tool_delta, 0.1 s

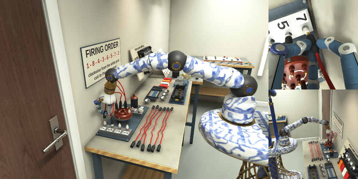R -183 506 908, -25 96 16, -39 -25 89, 10, tips 0 -12 145, 13 8 145, -11 6 145. Base. Camera 623, -1 37 93, 100 3 0

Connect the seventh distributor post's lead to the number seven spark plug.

R498499507500502500516t500527482i466481470m534481469 B500500500
